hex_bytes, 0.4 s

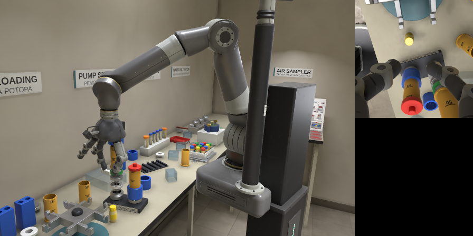R -224 381 898, -2 100 3, -80 -4 60, 36, tips 0 -31 176, 30 124 157, 0 29 178, -30 124 157. Base. Camera 595, 1 22 98, 100 -3 0

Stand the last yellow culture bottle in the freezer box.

7DF78AC337EB8097FBC2F800800800800800800800800800800800800800800800
